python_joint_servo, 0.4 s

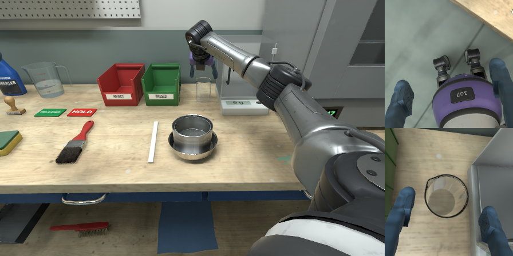R joints 85 56 -64 56 -135 83 -129, 623 -668 130, 33 -51 -80, -84 -54 0, 86. L joints 146 -2 -120 61 -29 98 -128, 445 -9 341, 0 0 -100, 0 -100 0, 100. Torso joints 165. Camera 101 -63 393, 58 -59 -56, -72 -70 0
right.servo_j([1.476, 0.983, -1.111, 0.976, -2.353, 1.452, -2.244])
right.gripper.move(0.086)
left.servo_j([2.547, -0.032, -2.087, 1.070, -0.499, 1.707, -2.239])
left.gripper.move(0.100)
torso.move(0.165)

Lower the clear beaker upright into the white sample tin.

right.servo_j([1.459, 0.920, -1.121, 0.799, -2.355, 1.333, -2.303])
